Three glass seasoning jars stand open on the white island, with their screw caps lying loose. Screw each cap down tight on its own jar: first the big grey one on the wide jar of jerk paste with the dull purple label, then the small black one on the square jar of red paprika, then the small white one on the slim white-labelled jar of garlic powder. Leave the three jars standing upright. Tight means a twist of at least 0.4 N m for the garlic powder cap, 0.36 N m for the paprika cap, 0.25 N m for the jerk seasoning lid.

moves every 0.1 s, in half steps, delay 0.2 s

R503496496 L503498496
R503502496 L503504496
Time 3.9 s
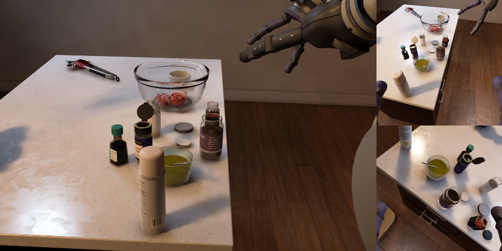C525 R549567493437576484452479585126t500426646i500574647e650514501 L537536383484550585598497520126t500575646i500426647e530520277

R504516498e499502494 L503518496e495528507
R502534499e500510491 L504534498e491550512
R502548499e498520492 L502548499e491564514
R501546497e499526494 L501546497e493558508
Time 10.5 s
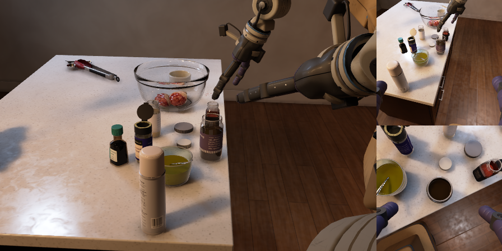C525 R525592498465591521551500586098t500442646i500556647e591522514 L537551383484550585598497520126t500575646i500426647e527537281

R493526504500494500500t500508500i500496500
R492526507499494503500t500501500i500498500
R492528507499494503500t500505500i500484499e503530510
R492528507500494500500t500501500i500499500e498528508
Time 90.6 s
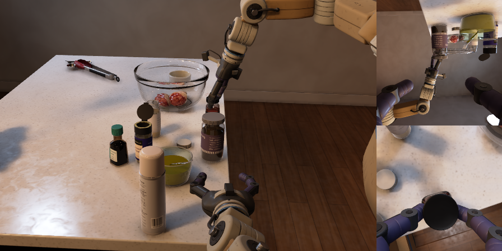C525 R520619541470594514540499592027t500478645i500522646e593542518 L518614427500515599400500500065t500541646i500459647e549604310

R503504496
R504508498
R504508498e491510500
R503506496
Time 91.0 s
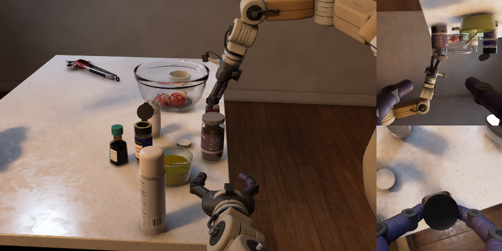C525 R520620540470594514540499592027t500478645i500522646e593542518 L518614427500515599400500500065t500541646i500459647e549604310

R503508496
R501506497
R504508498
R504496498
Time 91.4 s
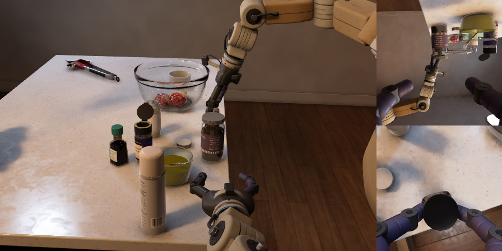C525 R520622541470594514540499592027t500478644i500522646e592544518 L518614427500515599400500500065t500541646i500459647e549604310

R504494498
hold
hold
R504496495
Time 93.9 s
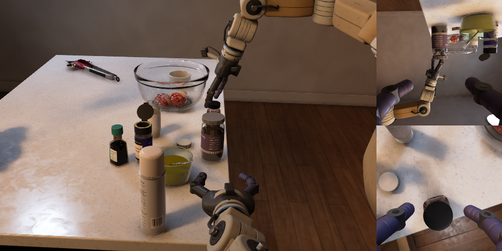C525 R518615540469594514540499592061t500461646i500539646e592542518 L518614427500515599400500500065t500541646i500459647e549604310

R392464472507492517500
R385480471506492519500
R401490476505492518500
R431496482505494513500
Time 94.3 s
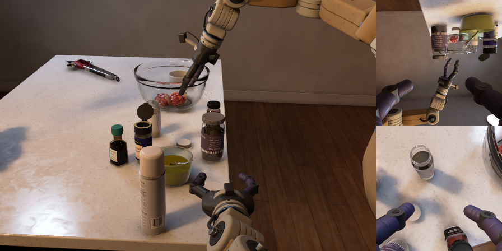C525 R497605536459590515535500594061t500461646i500539646e581537514 L518614427500515599400500500065t500541646i500459647e549604310

R463498490
R485498494
hold
R503494496501500502500
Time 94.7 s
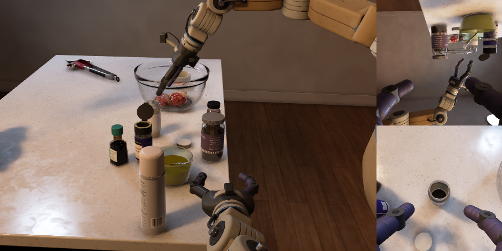C525 R483604533452586516532500595061t500461646i500539646e571537510 L518614427500515599400500500065t500541646i500459647e549604310

hold
hold
R499506498t500503500i500496500
R494516501t500507500i500490499
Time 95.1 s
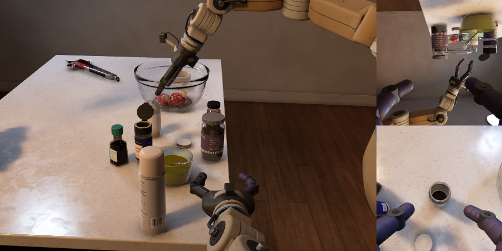C525 R483604533451586516532500595061t500461646i500539646e571537510 L518614427500515599400500500065t500541646i500459647e549604310

R485528506t500503500i500495500
R477538508501500502500t500498500i500502500
R474544507
R476542506
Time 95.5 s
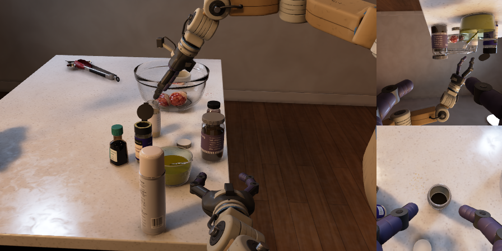C525 R480609534451586516532500595050t500465646i500532646e568538509 L518614427500515599400500500065t500541646i500459647e549604310

R484530504
R491520500
R497508499
hold
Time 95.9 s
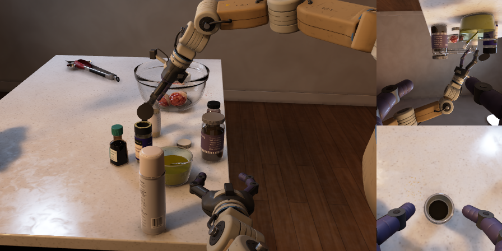C525 R475617536451586516532500595058t500462646i500537646e561543505 L518614427500515599400500500065t500541646i500459647e549604310

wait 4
R504496495
hold
hold
R504494495
hold
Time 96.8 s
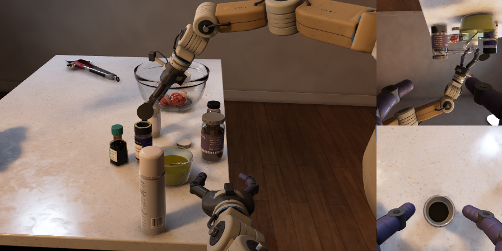C525 R475618536451585516532500595058t500462646i500537646e560544504 L518614427500515599400500500065t500541646i500459647e549604310

Rt500505500i500495500 Lt500503500i500497500
R505496497
R506496499 Lt500503500
Rt500504500i500495500
Rt500504500i500495500
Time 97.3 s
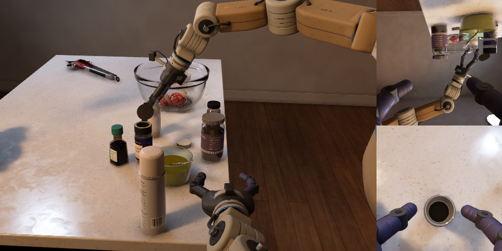C525 R475618536451586516532500595052t500465646i500534646e560544504 L518614427500515599400500500069t500543646i500458647e549604310

Rt500504500
Rt500504500i500495500
Rt500504500i500496500
Rt500504500i500496500
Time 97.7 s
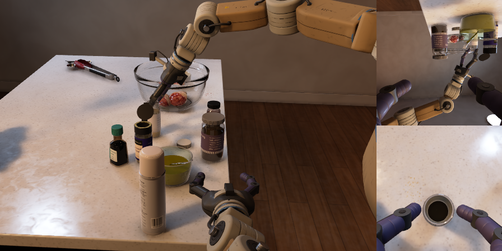C525 R475618536451585516532500595042t500470646i500529646e561544504 L518614427500515599400500500071t500544646i500457647e549604310

Rt500504500i500496500
Rt500504500i500496500
Rt500505499i500492498
Rt500518494i500473490
Rt500529486i500458477
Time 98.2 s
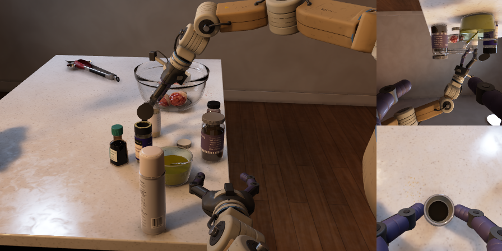C525 R475618536451585516532500595033t500475646i500525647e561544504 L518614427500515599400500500071t500544646i500457647e549604310

R503494496t500532484i500455473
R503484496t500533483i500454472
R504468495t500532484
R505442497
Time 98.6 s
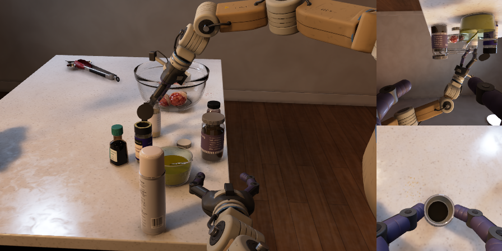C525 R475618536451586516532500595029t500477645i500523646e560544504 L518614427500515599400500500071t500544646i500457647e549604310

R505420497
R504396495
R504386491499498498500
R513384477499494498500
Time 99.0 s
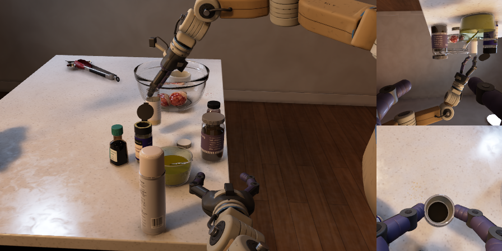C525 R475606536451585516532500595029t500477645i500523646e561539504 L518614427500515599400500500071t500544646i500457647e549604310

R521394459500488500500
R536422433500478500500
R547452411500468500500e556474529
R554478398499462498500
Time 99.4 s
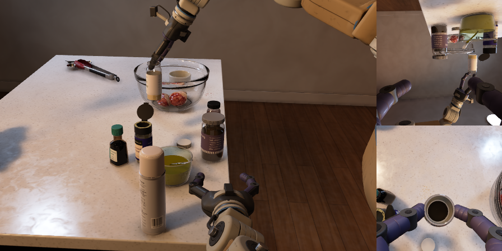C525 R478584531450585513526500597029t500477645i500523646e563528503 L518614427500514599400500500071t500544646i500457647e549604310

R555492395499462498500
R553496392499462498500
R553498392499460498500
R553498392499460498500
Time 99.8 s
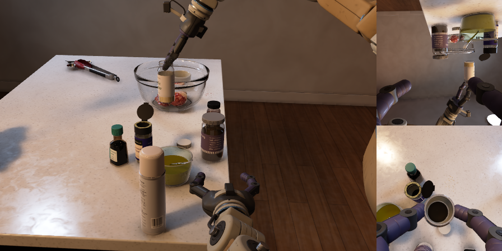C525 R488580511448585501501500600029t500477645i500523646e576525510 L518614427500515599400500500071t500544646i500457647e549604310

R551498393499460498500
R554500389497460499500
R554504394497462499500
R552508395497462499500
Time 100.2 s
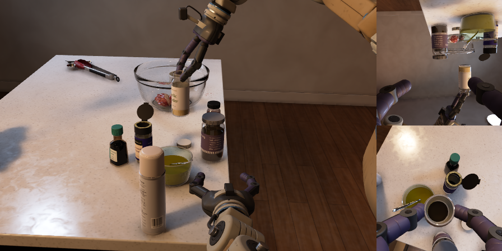C525 R498580489450586487474499596029t500477645i500523646e583528513 L518614427500515599400500500071t500544646i500457647e548604310

R551514393499460498500e500498500
R551520393499460498500e495496498
R551526393497460499500e485500494
R548530395497464499500e477500492
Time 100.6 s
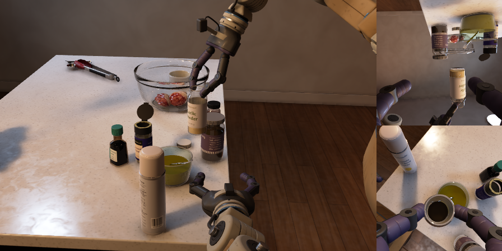C525 R508583468455586475449499586029t500477645i500523646e584528514 L518614427500515599400500500071t500544646i500457647e548604310

R543538395497470499500e465496485
R532548396497478499500
R522556397497486499500
R513556411
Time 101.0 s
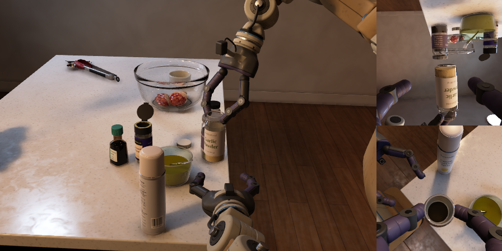C525 R517590447462586465431499573029t500477645i500523646e580527512 L518614427500515599400500500071t500544646i500457647e548604310

R507548425
R505534447
R506520465
R507506483
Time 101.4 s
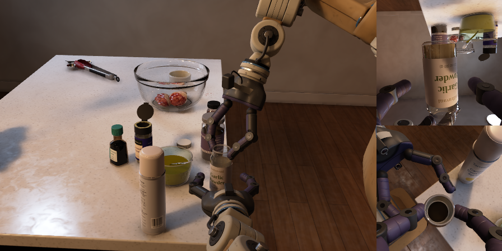C525 R518601431464586463428500570029t500477645i500523646e567527505 L518614427500515599400500500071t500544646i500457647e549604310

R505500493
hold
hold
hold
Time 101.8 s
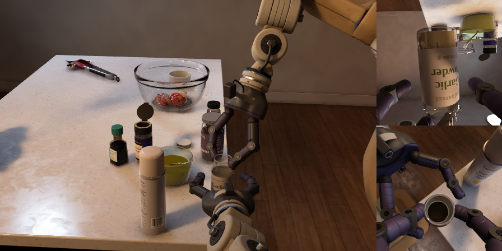C525 R519603428464586463428500570029t500477645i500523646e563528503 L518614427500515599400500500071t500544646i500457647e549604310

hold
R501498497
hold
hold
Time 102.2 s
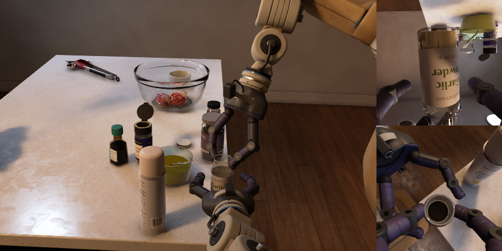C525 R519603428464586463428500570029t500477645i500523646e563528503 L518614427500515599400500500071t500544646i500457647e549604310

hold
hold
hold
hold
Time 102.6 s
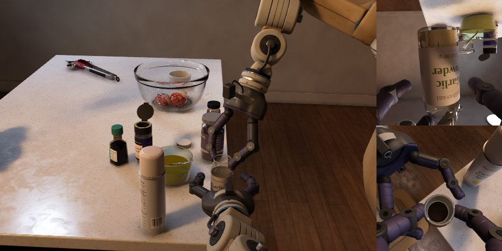C525 R518603428464586463428500570029t500477645i500523646e562528503 L518614427500515599400500500071t500544646i500457647e549604310

hold
hold
hold
hold
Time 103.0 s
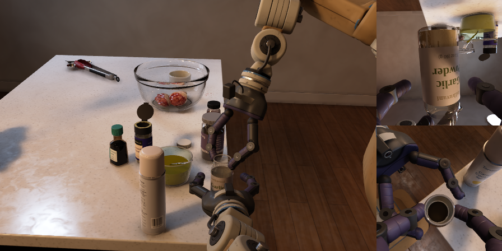C525 R518603428464586463428500570029t500477645i500523646e562528503 L518614427500515599400500500071t500544646i500457647e549604310

hold
hold
hold
hold
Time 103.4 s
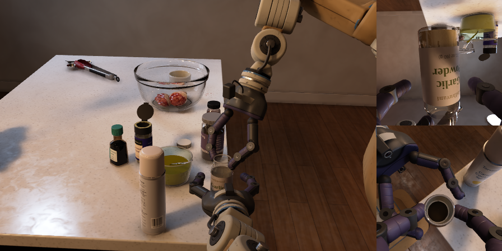C525 R518603428464586463428500570029t500477645i500523646e562528503 L518614427500515599400500500071t500544646i500457647e549604310

hold
L500496496t500495500i500505500
L498496492
Lt500495500i500505500
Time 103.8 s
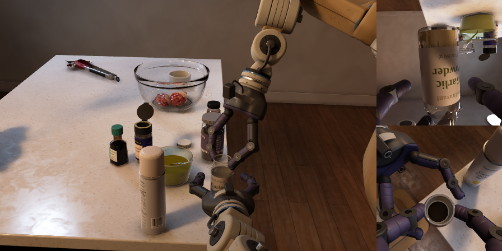C525 R518603428464586463428500570029t500477645i500523646e562528503 L518614427500515599400500500071t500544646i500457647e549604310

R501496497 Lt500495500i500505500
Lt500495500i500505500
Lt500495500i500505500
Lt500495500i500505500
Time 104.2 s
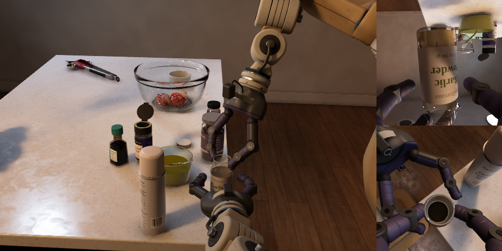C525 R518603428464586463428500570029t500477645i500523646e562528503 L518614426500515599400500500058t500537646i500463647e548604309

Lt500495500i500505500
Lt500495500i500505500
Lt500495500i500505500
Lt500494500i500506500
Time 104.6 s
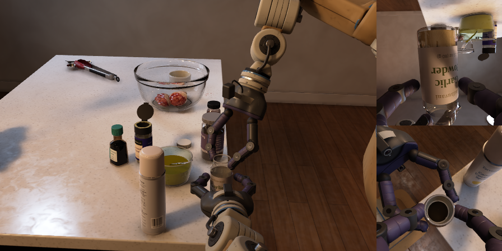C525 R518603428464586463428500570029t500477645i500523646e562528503 L518614426500515599400500500046t500531646i500468647e548604309

Lt500499500i500502500
Lt500487496i500520494
Lt500474489i500538483
Lt500465483i500548473
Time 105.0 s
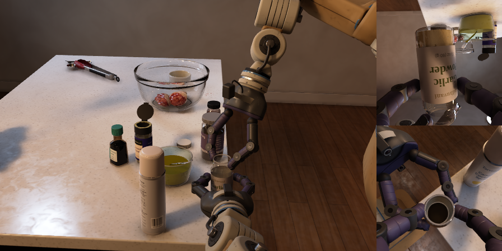C525 R518603428464586463428500570029t500477645i500523646e562528503 L518614426500515599400500500042t500529647i500471647e548604309

Lt500466484i500547474
Lt500466484i500548474
hold
Rt500524490i500463481
Rt500509498i500486496
Rt500499500i500501500
Rt500497500i500503500
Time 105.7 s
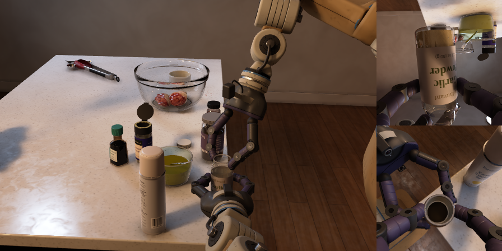C525 R518603428464586463428501570029t500477645i500523646e562528503 L518614426500515599400500500037t500526645i500472646e548604309

Rt500496499i500505500
Rt500485500i500517500
Rt500483500i500515500
Rt500490501i500511500
